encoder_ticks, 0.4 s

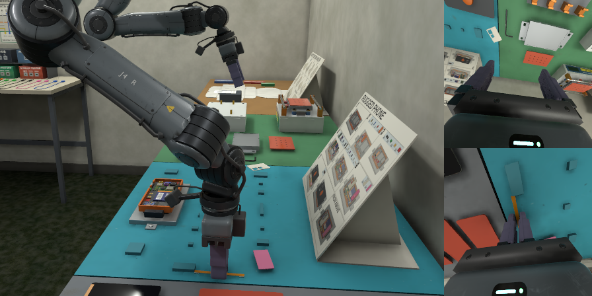R joints -14 38 -8 77 -49 -42 61, 266 -436 12, 0 0 -100, 6 100 0, 11. L joints -41 -3 3 139 -8 -79 3, 276 248 256, 34 0 -94, 0 100 0, 94. Torso joints 743. Base. Camera 313 -1079 458, -6 95 -31, 100 7 1
1884,2485,1956,2930,1490,1574,2746,11,1587,2014,2086,3635,1960,1153,2084,94,743,0,0,2048

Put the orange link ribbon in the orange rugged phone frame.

1884,2486,1957,2930,1490,1574,2746,3,1587,2010,2088,3635,1959,1153,2081,94,743,0,0,2048
